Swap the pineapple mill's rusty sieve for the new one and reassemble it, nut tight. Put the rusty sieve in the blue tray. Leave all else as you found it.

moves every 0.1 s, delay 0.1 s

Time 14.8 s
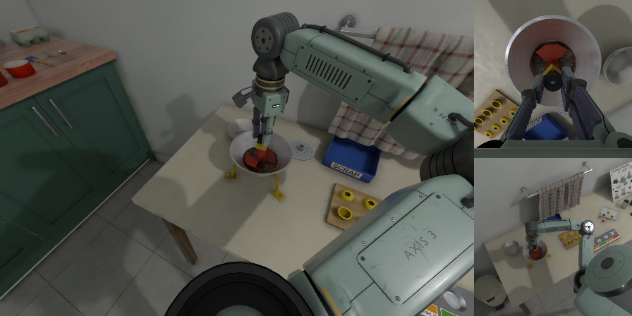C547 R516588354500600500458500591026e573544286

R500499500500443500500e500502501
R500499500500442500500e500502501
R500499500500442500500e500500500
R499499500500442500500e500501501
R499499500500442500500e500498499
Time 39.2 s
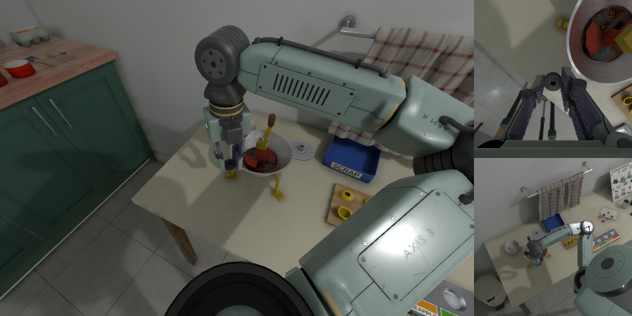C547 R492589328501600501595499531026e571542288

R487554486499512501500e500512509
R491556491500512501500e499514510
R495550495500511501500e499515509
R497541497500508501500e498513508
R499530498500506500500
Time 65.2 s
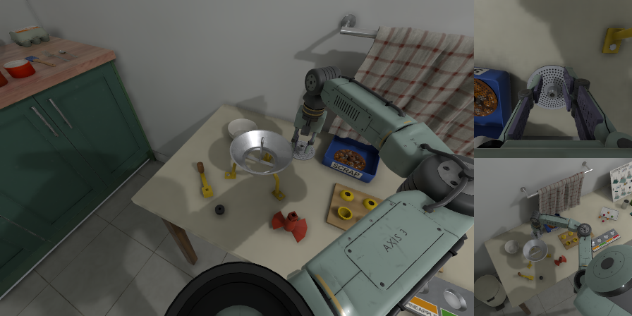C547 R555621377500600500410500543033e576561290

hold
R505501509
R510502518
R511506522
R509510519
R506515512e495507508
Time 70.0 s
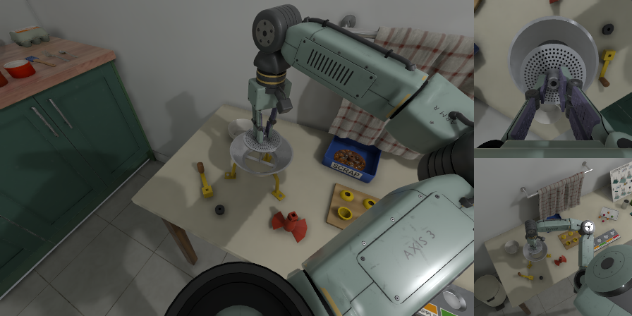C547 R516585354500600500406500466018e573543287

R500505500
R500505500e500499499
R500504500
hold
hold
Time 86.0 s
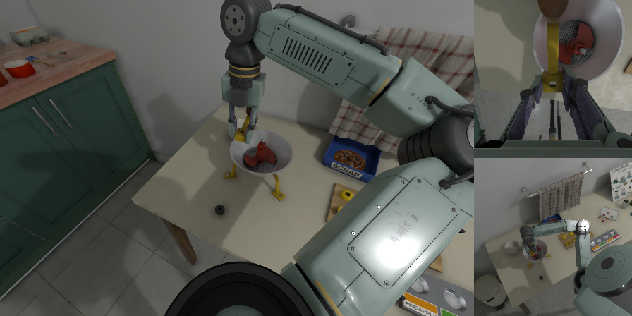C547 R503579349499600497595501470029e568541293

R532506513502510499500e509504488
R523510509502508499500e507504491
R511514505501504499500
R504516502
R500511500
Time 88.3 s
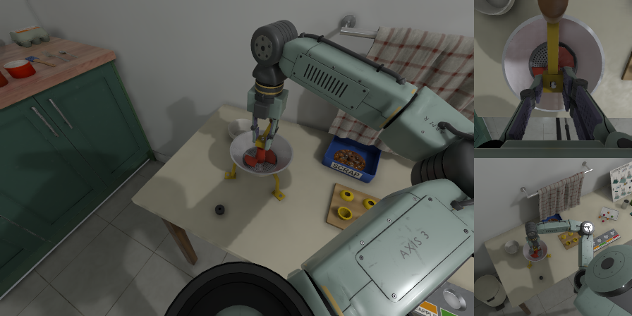C547 R516591354500600500590500456029e574548288

R500500500
hold
hold
hold
hold
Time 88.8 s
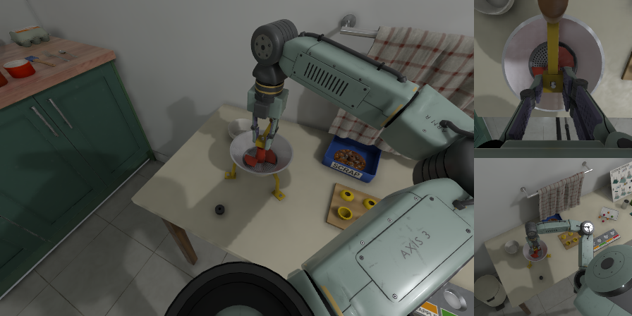C547 R516590354500600500590500456029e574547287

hold
hold
R500501500
R500502500
R500504500
R500506500
R500508500
R500500500
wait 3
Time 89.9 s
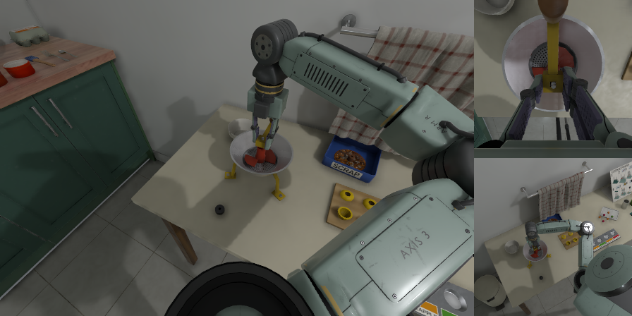C547 R516590354500600500590500456029e574547287

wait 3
R500501500
R500502500
R500504500
R500506500
R500508500
R500500500
hold
hold
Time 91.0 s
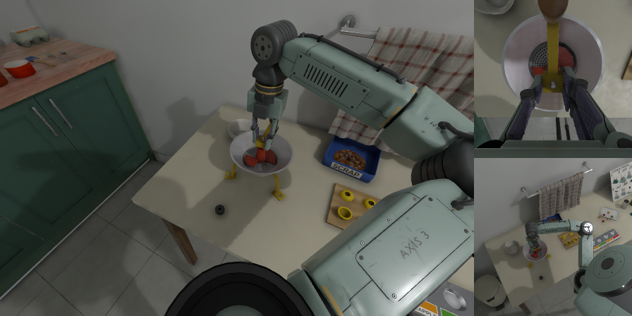C547 R516590354500600500590500456029e574548287

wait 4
R500501500
R500502500
R500504500
R500506500
R500508500
R500500500
hold
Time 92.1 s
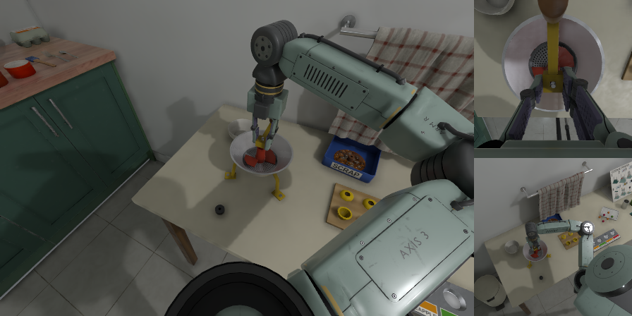C547 R516591354500600500590500456029e574548288

hold
hold
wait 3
R500500500
R500501500
R500503500
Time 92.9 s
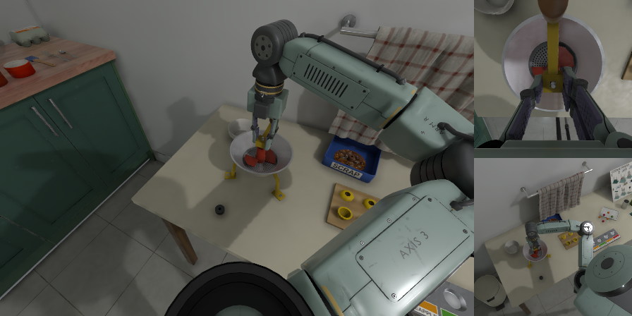C547 R516591354500600500590500456029e574548288

R500505500
R500505500
R500504500
hold
R500501500
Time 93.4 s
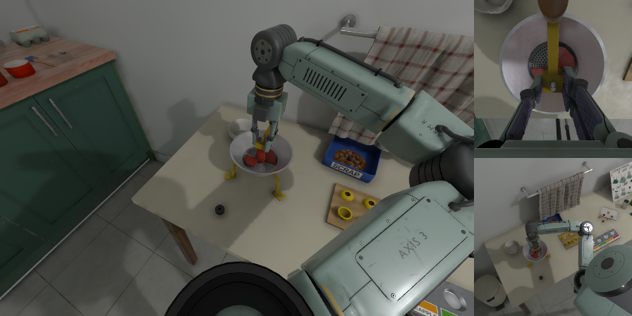C547 R516593354500600500590500456029e574549288

hold
hold
R500501500500500500514
hold
hold
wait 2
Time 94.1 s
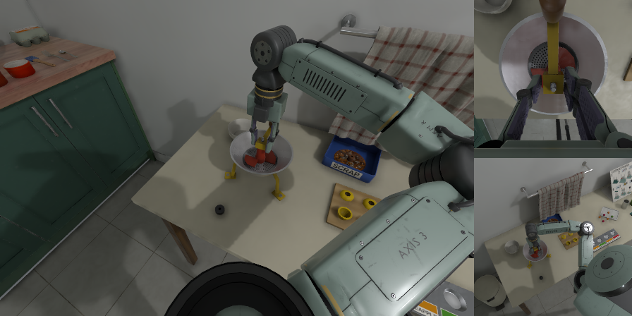C547 R516593354500600500590500456040e575550288

hold
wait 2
R500494500
R500487500
R500479500e496488500
R499476499500500500497e496486499
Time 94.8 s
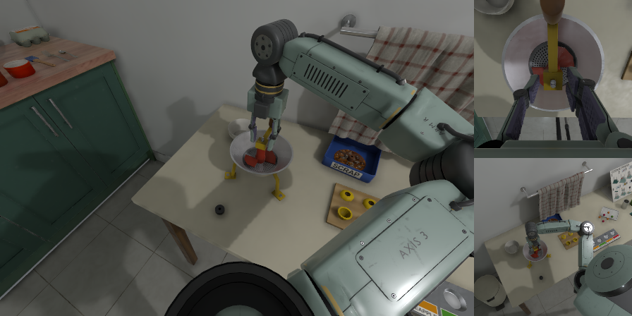C547 R516589354500600500590500456043e574549288

R493479493500498500500e496488499
R486484486500495500500e497492499
R476493475500493500500e499495498
R468500466500491500500e500497499
R464508462500490500500e500499500
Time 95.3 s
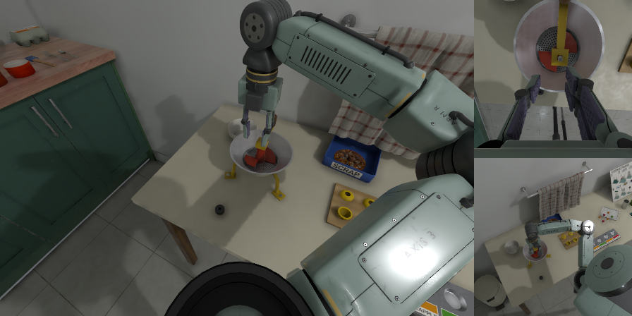C547 R508581346500600500593500463040e573543287

R464514462499489500500e499502504
R466523464499489500500e498505507
R469530466499489501500e498510509
R474539471499490501500e499515511
R479544477499490501500e499518512
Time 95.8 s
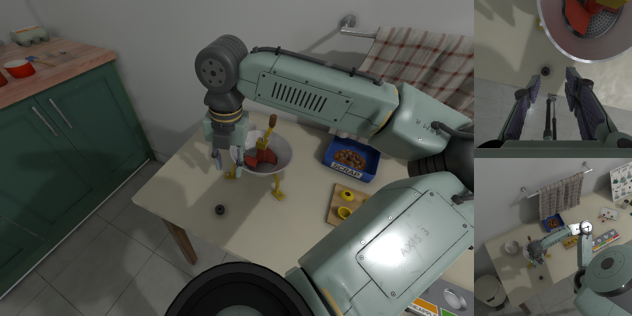C547 R491592328501600500598499482040e572544289

R484548484500490501500e499521512
R489550489500490501500e499524511
R494545493500491500500e500522509
R497538496500492500500e501519506
R498526498500495500500
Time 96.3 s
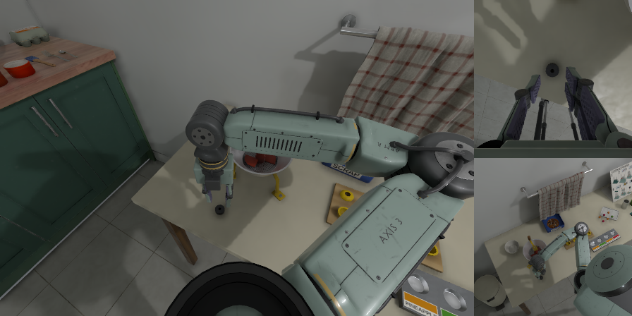C547 R485616321501600500600499499040e571555295

R499517499500497500500
R500509500
hold
hold
hold
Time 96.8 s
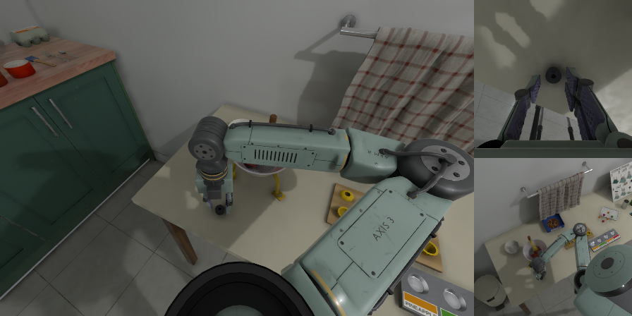C547 R485623321500600500600500503040e571559297

R500507500
R500513500
R500515500
R501512500500499500477
R500507500
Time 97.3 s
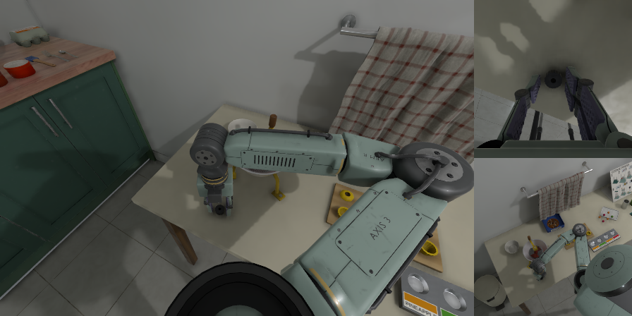C547 R485628321500600500600500503040e572562297

R500503500
hold
hold
hold
hold
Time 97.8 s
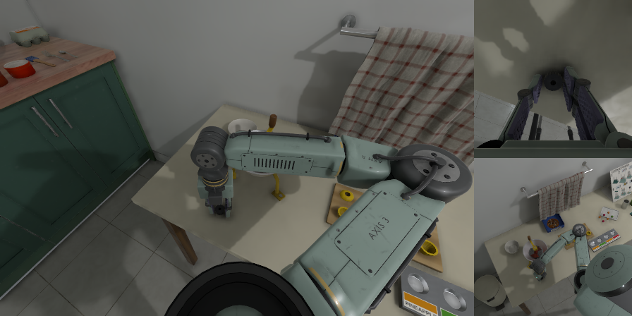C547 R485629321500600500600500503030e572563297

hold
hold
R500495500
R500488500
R501476501500497501500e501488495
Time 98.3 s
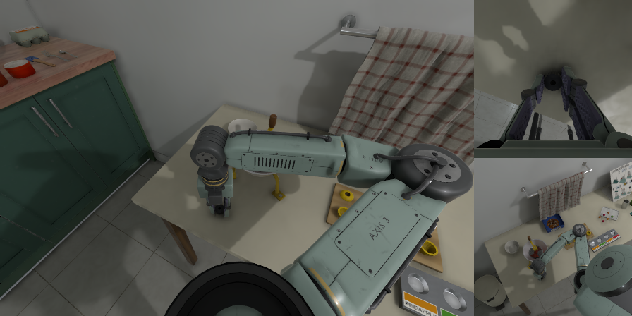C547 R485628321500600500600500503026e572563297

R501464501500494500500e502481494
R503454503500492500500e500480494
R504448505500490500500e498481495
R508447508499489500500e499483494
R511447511499489500500e499486495
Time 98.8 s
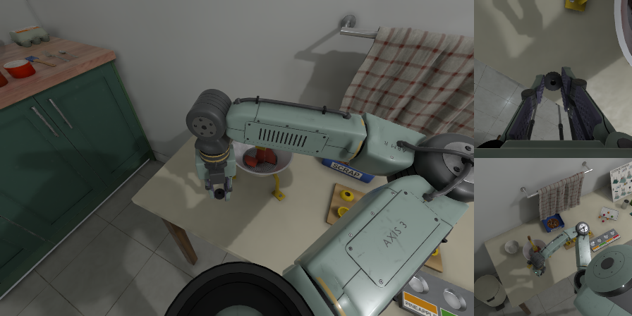C547 R486606322500600501599500516026e572554294

R515451516500490500500e500489495
R520455522500490500500e499480490
R526463528500490499500e500478487
R531470533500489499500e501487491
R534481536500489500500e502502498
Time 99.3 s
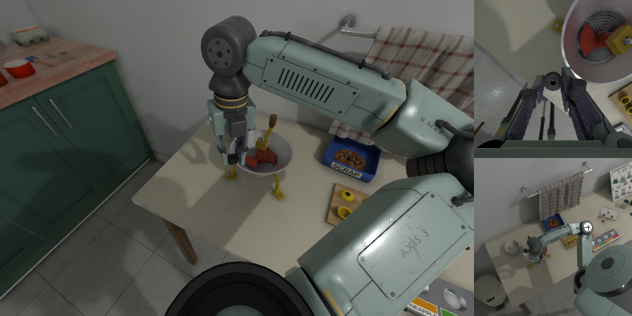C547 R496583333500600500594500534026e572545290

R536490538500490500500e502508502
R534498536500491499500e501505501
R530503532501492499500e500495497
R523507525501493499500e500495496
R516509517501495499500e501501499
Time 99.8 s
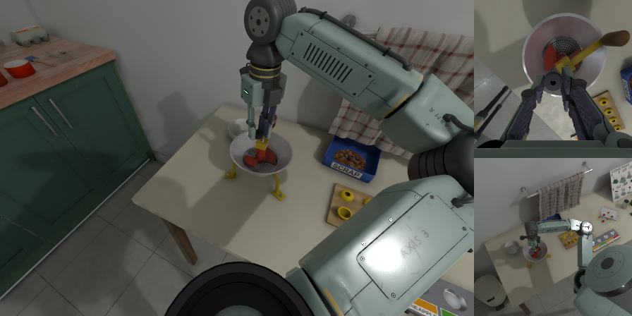C547 R513580351499600499587501549026e573546289

R507509508e502505500
R502507503e502503499
hold
R500501500
hold
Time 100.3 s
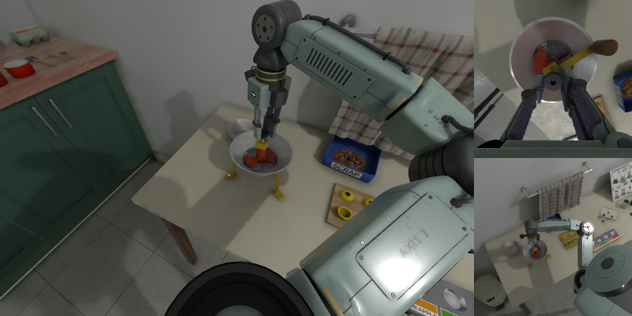C547 R516583354500600500585500552026e573547289

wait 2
R500501500
R500503500
R500505500
R500505500
R500505500
R500505500
